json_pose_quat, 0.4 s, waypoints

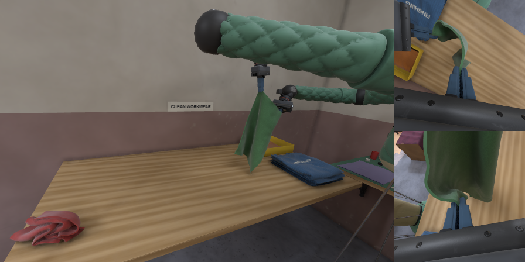R 646 91 344, -26 64 -72, 93 37 0, 3. L 670 213 499, -13 -10 -99, -29 96 -6, 3. Base. Camera -83 925 531, 87 -40 -28, -40 -91 7
{"right": {"position": [0.646, 0.091, 0.344], "rotation": [0.308, -0.522, -0.768, -0.207], "gripper": 0.003}, "left": {"position": [0.670, 0.213, 0.499], "rotation": [0.070, 0.142, -0.987, 0.043], "gripper": 0.003}, "base": [0.000, 0.000, 0.000]}

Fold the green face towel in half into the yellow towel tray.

{"right": {"position": [0.656, 0.077, 0.367], "rotation": [0.265, -0.557, -0.764, -0.189], "gripper": 0.002}, "left": {"position": [0.678, 0.221, 0.498], "rotation": [0.086, 0.246, -0.964, 0.056], "gripper": 0.002}}
